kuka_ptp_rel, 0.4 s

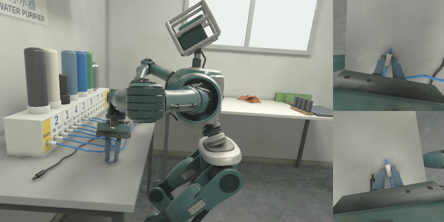R joints 111 43 -115 135 -86 88 1, 303 -198 14, -2 -27 -96, -100 6 0, 20. L joints 105 63 -110 134 -96 93 -23, 332 276 14, 3 24 -97, 100 -6 2, 20. Torso joints 256. Base. Camera 164 981 363, -2 -97 -23, -100 0 7

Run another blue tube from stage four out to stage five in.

R: PTP_REL {A1 -0.03, A2 0.09, A3 -0.06, A4 0.07, A5 -0.14, A6 -0.02, A7 0.01}
R: GRIP(0.2)
L: PTP_REL {A1 -0.07, A2 0.01, A3 -0.04, A4 -0.04, A5 -0.08, A6 -0.06, A7 -0.02}
L: GRIP(0.3)
